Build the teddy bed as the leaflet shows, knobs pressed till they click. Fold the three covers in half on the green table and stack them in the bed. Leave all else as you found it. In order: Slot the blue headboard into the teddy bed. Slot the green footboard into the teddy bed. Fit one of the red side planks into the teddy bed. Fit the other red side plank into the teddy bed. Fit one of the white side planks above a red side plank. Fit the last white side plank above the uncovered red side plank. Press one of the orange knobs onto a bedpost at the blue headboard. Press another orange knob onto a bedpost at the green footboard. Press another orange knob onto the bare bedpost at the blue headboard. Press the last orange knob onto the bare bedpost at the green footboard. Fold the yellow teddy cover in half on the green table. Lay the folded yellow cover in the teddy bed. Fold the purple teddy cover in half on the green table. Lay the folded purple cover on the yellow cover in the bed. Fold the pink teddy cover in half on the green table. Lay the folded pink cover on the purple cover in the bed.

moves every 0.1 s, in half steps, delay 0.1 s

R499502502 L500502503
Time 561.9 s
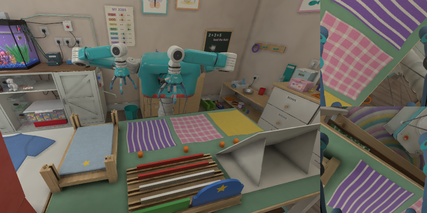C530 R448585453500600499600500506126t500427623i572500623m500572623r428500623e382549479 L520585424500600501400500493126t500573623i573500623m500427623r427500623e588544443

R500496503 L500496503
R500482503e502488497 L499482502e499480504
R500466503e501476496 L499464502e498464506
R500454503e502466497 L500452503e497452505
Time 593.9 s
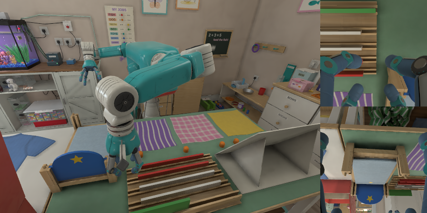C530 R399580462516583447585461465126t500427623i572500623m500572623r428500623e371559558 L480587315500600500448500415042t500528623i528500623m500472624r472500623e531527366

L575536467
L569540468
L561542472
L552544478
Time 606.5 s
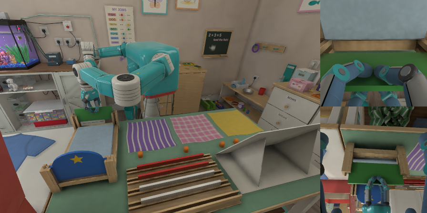C530 R399580462516583447585461465126t500427623i572500623m500572623r428500623e371558558 L416603413500600504444504417007t500510622i512500622m500490623r490500622e473552366

L502512501t499471477i459498453m499543441r542498446
L500512500t499471477i459498453m499543441r542498446
L500512500t499471477i459498453m499543441r542498446
L502510501t499471477i459498453r542498445
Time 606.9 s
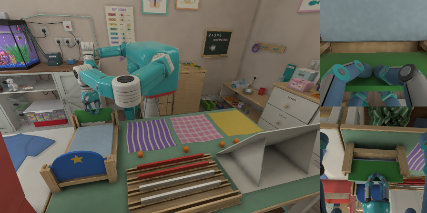C530 R399580462516583447585461465126t500427623i572500623m500572623r428500623e371558558 L416605413500600504444504417007t500510622i512500622m500490623r490500622e473554366

L502510501t499471477i459498453r542498445
L502512501t499471477i459498453r542498445
L502512501t499471478i459498454m499543441r542498447
L502512501i459498453m499543440r542498445
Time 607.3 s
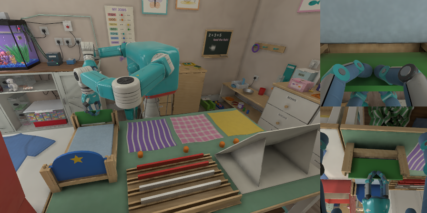C530 R399580462516583447585461465126t500427623i572500623m500572623r428500623e371558558 L416607413500600504444504417007t500510622i512500622m500490623r490500622e473554366

L502512501i459498453m499543440r542498445
L502512501t499471477i459498453m499543440r542498445
L502512501t499471477i459498453m499543440r542498445
L502512501t499471477i459498453m499542440r542498445
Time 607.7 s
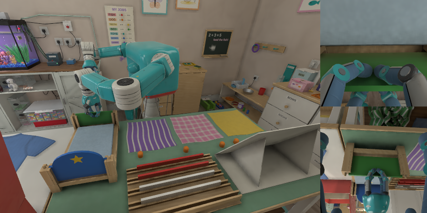C530 R399580462516583447585461465126t500427623i572500623m500572623r428500623e371558558 L416610413500600504444504417007t500510622i512500622m500490623r490500622e473556366

L502512501t499471477i459498453m499542440r542498446
L502512501t499471478i459498454m499542440r542498446
L502510501502500501500i459498453m499542440r542498445
L502502501500500500500t499471478i459497454m499542440r542498447
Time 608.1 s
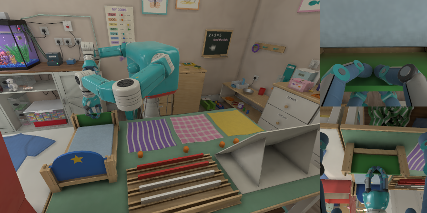C530 R399580462516583446585461465126t500427623i572500623m500572623r428500623e371558558 L416611413500600504444504417007t500510622i512500622m500490623r490500622e473557366

Lt499472478i459497454m499542440r542498445
Lt499471478i459497454m499542440r542498445
Lt499471478i459497454m499542440r542498445
Lt499472478i459497454m499542440r542498445
Lt499472478i459497454m499542440r542498445
Lt499473479i459498455m499543444r542499447
Lt500486492i476498483m499528478r527498480
Lt500501500i500500501m500500501r500500501
Lt500502500i502500500m500498500r498500500
Lt500502500i503500500m500497500r497500500
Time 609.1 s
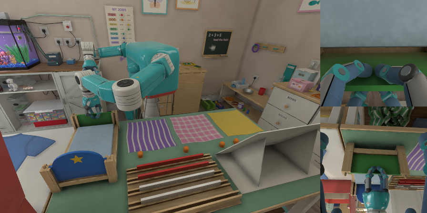C530 R399580462516583447585461465126t500427623i572500623m500572623r428500623e371558558 L416611413500600504444504417010t500512623i512500623m500489624r489500623e473557366

Lt500503499i504500499m500497499r497500499
Lt500508500i509500500m500490499r490500500
Lt500514500i515500500m500485499r485500500
Lt500511500i510500501m500488500r488500500
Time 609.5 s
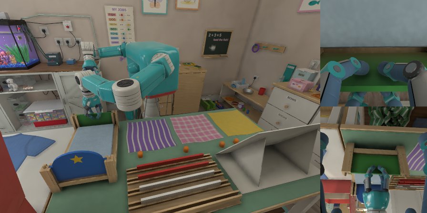C530 R399580462516583447585461465126t500427623i572500623m500572623r428500623e371559558 L416612413500600504444504417022t500518623i518500622m500483623r483500623e473557366

Lt500505501i505500501m500493501r494500501
Lm500498501
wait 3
L502498501
L502486501
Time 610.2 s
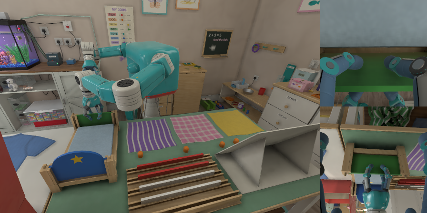C530 R399580462516583447585461465126t500427623i572500623m500572623r428500623e371558558 L416612413500600504444504417039t500526624i526500623m500474623r474500624e473557366

L501470498
L501456498
L503448500
L509454494
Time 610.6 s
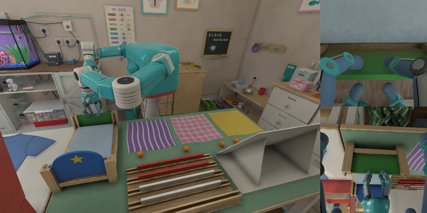C530 R399580462516583447585461465126t500427623i572500623m500572623r428500623e371558558 L416605413500600504444504417039t500526624i526500623m500474623r474500624e473554366

L520466485500498500500
L536472469497496500500
L554476455
L568482442497498500500
